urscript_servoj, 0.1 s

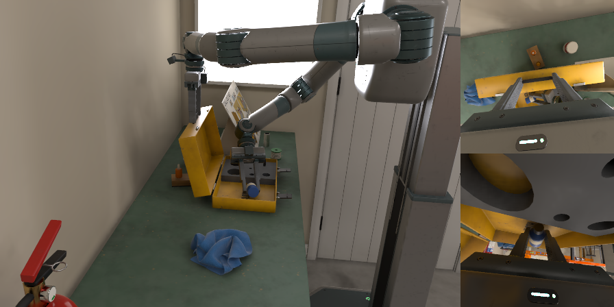R joints 30 36 -66 88 99 -52 97, 446 -54 27, -18 77 -61, -97 -23 0, 38. L joints 83 -4 -93 61 -95 85 -114, 666 -117 272, 0 0 -100, 0 -100 0, 80. Torso joints 904. Base. Camera 380 1325 738, 10 -92 -38, -99 -12 3
servoj([0.5176, 0.6341, -1.1485, 1.5285, 1.7253, -0.9136, 1.6922]) # right
rq_move(179) # right
servoj([1.4535, -0.0735, -1.6185, 1.0616, -1.6566, 1.4779, -1.9954]) # left
rq_move(96) # left
set_torso([0.904])
set_base([0.000, 0.000, 0.0000])

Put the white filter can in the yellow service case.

servoj([0.5350, 0.6561, -1.1612, 1.5861, 1.6825, -0.9060, 1.7462]) # right
rq_move(196) # right
servoj([1.4545, -0.0746, -1.6183, 1.0598, -1.6548, 1.4813, -1.9955]) # left
rq_move(116) # left
